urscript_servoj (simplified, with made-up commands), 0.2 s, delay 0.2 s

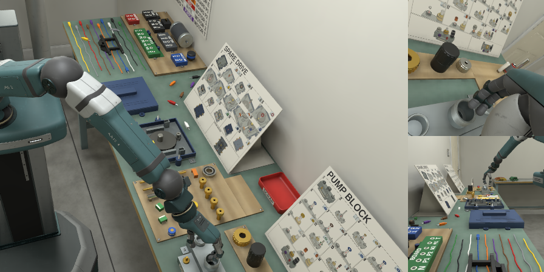R joints -39 55 72 15 0, 614 467 90, 1 2 -100, 78 63 2, 45, tips 15 17 124, 24 77 126, 7 77 125. Torso joints 677. Base. Camera 1184 92 1109, -65 36 -67, 38 91 12
servoj([-0.6812, 0.9544, 1.2605, 0.2573, 0.0039])
rq_move(135)
set_thumb([0.015, 0.017, 0.124])
set_index([0.024, 0.077, 0.126])
set_middle([0.007, 0.077, 0.125])
set_torso([0.677])
set_base([0.000, 0.000, 0.0000])

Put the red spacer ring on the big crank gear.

servoj([-0.6805, 0.9554, 1.2594, 0.2568, 0.0030])
set_base([-0.098, 0.000, 0.0006])
